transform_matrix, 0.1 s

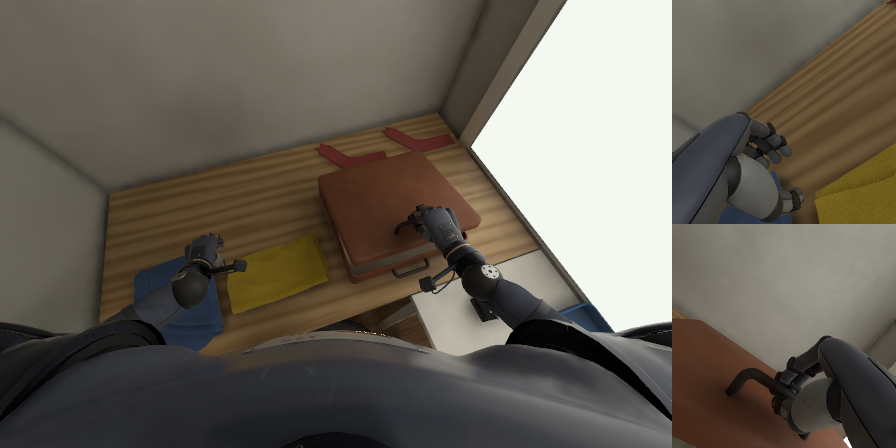R 421 -207 1005, 57 20 -80, 76 26 60, 0, tips 14 41 123, 23 52 125, 5 50 124, -10 43 55, -22 42 51. L 366 330 907, 19 6 -98, -92 -33 -20, 36, tips 15 -21 124, 21 -73 125, 4 -73 125, -13 -73 122, -28 -75 109. Base. Head 0 63. Camera 114 0 1588, 45 0 -89, 0 -100 0
right matrix: -0.329 0.756 0.565 0.421 0.944 0.263 0.198 -0.207 0.001 0.599 -0.801 1.005; gripper: 0.000; thumb: 0.014 0.041 0.123; index: 0.023 0.052 0.125; middle: 0.005 0.050 0.124; ring: -0.010 0.043 0.055; little: -0.022 0.042 0.051
left matrix: 0.333 -0.923 0.190 0.366 -0.943 -0.327 0.063 0.330 0.004 -0.200 -0.980 0.907; gripper: 0.036; thumb: 0.015 -0.021 0.124; index: 0.021 -0.073 0.125; middle: 0.004 -0.073 0.125; ring: -0.013 -0.073 0.122; little: -0.028 -0.075 0.109
base: 0.000 0.000 0.000
head: -0.001 1.099

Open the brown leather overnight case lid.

right matrix: -0.329 0.761 0.559 0.423 0.944 0.266 0.193 -0.206 -0.002 0.591 -0.806 1.011; thumb: 0.016 0.057 0.116; index: 0.021 0.041 0.120; middle: 0.005 0.045 0.121; ring: -0.010 0.043 0.056; little: -0.021 0.042 0.051
left thumb: 0.015 -0.022 0.124; index: 0.021 -0.072 0.125; middle: 0.004 -0.072 0.125
